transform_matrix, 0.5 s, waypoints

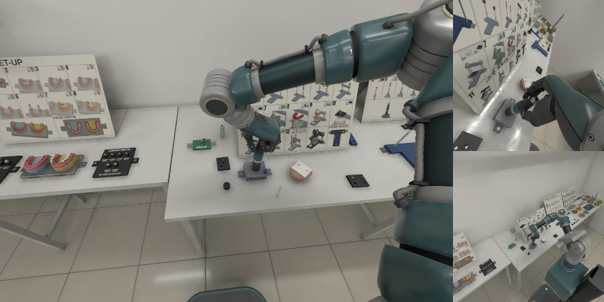R 468 -139 135, 0 -4 -100, 4 -100 4, 19, tips 15 30 124, 24 64 125, 7 64 125, -10 40 64, -21 39 57. Base. Head -6 49. Camera 131 -10 518, 65 -6 -75, -10 -100 0
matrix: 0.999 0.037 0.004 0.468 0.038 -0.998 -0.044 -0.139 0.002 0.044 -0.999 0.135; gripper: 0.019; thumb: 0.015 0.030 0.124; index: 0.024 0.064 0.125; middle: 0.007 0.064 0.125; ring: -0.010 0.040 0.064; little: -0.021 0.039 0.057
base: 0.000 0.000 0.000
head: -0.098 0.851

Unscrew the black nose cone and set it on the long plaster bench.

matrix: 0.852 0.522 0.032 0.467 0.523 -0.852 -0.038 -0.140 0.007 0.049 -0.999 0.135; gripper: 0.003; thumb: 0.016 0.041 0.121; index: 0.022 0.057 0.123; middle: 0.006 0.059 0.123; ring: -0.010 0.040 0.059; little: -0.021 0.039 0.054
